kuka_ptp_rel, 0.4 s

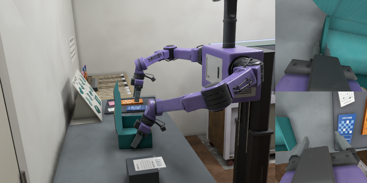R joints 92 64 84 112 -72 -95 81, 509 -267 126, 20 -2 -98, -6 -100 0, 89. L joints 85 42 73 102 -112 -64 85, 583 138 26, 51 -8 -86, -16 -99 -1, 13. Torso joints 787. Base. Camera 703 1281 624, -13 -95 -28, -99 15 -6

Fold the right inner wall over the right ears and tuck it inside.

R: PTP_REL {A1 -1.51, A2 8.27, A3 2.08, A4 -10.15, A5 6.54, A6 -3.38, A7 -17.21}
R: GRIP(94.0)
L: PTP_REL {A1 5.71, A2 3.59, A3 1.20, A4 5.34, A5 7.24, A6 -4.56, A7 -2.37}
L: GRIP(30.3)
